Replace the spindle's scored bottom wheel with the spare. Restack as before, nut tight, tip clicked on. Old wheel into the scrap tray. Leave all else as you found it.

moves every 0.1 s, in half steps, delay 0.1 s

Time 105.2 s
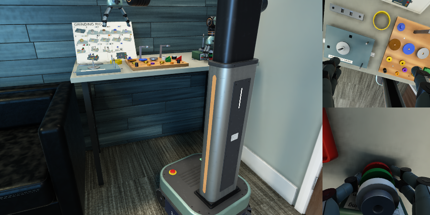C523 R587564616500600500415500447045t500469645i512532646m488531647e623485547 L435506576500600500585500552126t500575645i512426647m488426647e474474511

hold
R501490498
R501478498
R500462500
R499446504
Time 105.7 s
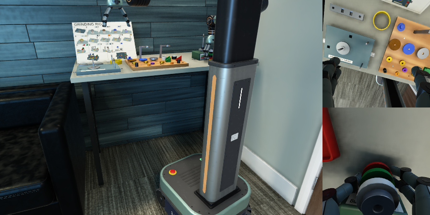C523 R587561616500600500415500447045t500469645i512532646m488531647e624485547 L435506576500600500585500552126t500575645i512426647m488426647e474474511

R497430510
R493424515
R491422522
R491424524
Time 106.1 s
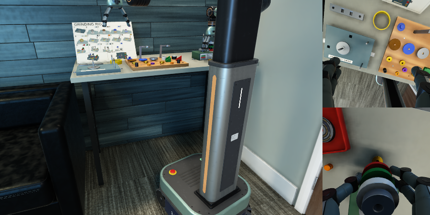C523 R586547618500600500415500447045t500469645i512531646m488530647e628483550 L435506576500600500585500552126t500575645i512426647m488426647e474474511

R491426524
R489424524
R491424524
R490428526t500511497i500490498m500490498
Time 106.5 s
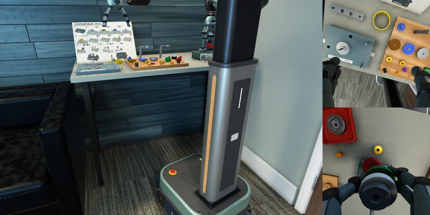C523 R584531624500600500415500447024t500481642i512523645m488521645e629481557 L435506576500600500585500552126t500575645i512426647m488426647e474474511

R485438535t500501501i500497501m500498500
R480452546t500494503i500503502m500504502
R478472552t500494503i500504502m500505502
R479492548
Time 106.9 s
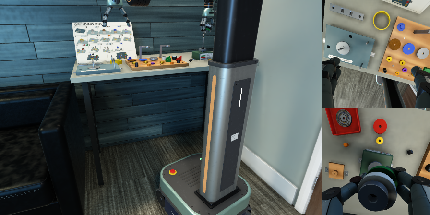C523 R581519633500600500415500447026t500478644i512522646m488521645e625478567 L435506576500600500585500552126t500575645i512426647m488426647e474474511

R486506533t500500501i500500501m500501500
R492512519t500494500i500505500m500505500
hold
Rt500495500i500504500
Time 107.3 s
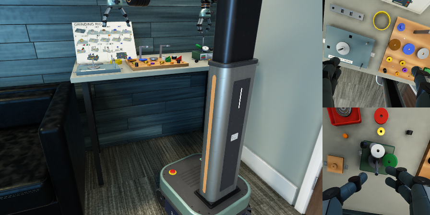C523 R578521640500600500415500447035t500473646i512526647m488525646e617478572 L435506576500600500585500552126t500575645i512426647m488426647e474474511

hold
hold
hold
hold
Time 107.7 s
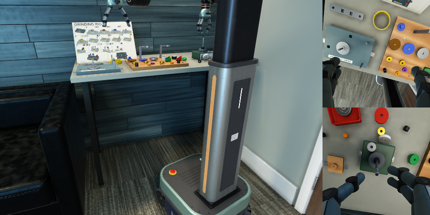C523 R578521640500600500415500447041t500470646i512528647m488528646e617478572 L435506576500600500585500552126t500575645i512426647m488426647e474474511

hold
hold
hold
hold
